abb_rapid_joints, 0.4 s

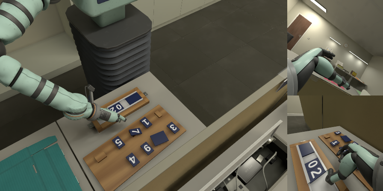R joints 58 74 -97 102 144 -15 -28, 386 -234 52, -34 41 -85, 87 48 -11, 31, tips 13 9 91, 13 69 92, 5 37 62. L joints -25 124 15 132 108 57 44, 465 228 489, 44 -90 3, -85 -42 -30, 81, tips 13 10 103, 18 -89 104, 3 -89 105. Torso joints 258. Base. Camera 824 -425 798, -48 37 -80, 60 80 0
T_ROB_R: MoveAbsJ [58.4,74.0,-96.8,102.1,144.1,-14.6,-27.9], vmax, fine, tool0;
T_ROB_R: g_MoveTo 31.2;
T_ROB_R: Set_thumb [12.6,9.3,90.8];
T_ROB_R: Set_index [12.7,69.4,91.5];
T_ROB_R: Set_middle [5.1,36.8,62.0];
T_ROB_L: MoveAbsJ [-24.5,123.7,14.6,132.0,108.3,57.0,44.1], vmax, fine, tool0;
T_ROB_L: g_MoveTo 80.6;
T_ROB_L: Set_thumb [12.7,10.3,103.3];
T_ROB_L: Set_index [17.8,-89.0,104.3];
T_ROB_L: Set_middle [3.4,-89.5,105.3];
Set_torso [257.5];
Set_base [0.0,0.0,0.0];

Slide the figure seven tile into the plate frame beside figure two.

T_ROB_R: MoveAbsJ [61.9,64.2,-89.9,85.4,143.4,-42.3,-21.7], vmax, fine, tool0;
T_ROB_R: g_MoveTo 31.0;
T_ROB_R: Set_thumb [13.2,9.4,90.6];
T_ROB_R: Set_index [12.4,69.3,91.6];
T_ROB_R: Set_middle [5.1,37.1,62.1];
T_ROB_L: MoveAbsJ [-24.2,123.5,14.5,132.1,108.4,56.7,44.1], vmax, fine, tool0;
Set_base [0.0,0.1,0.0];
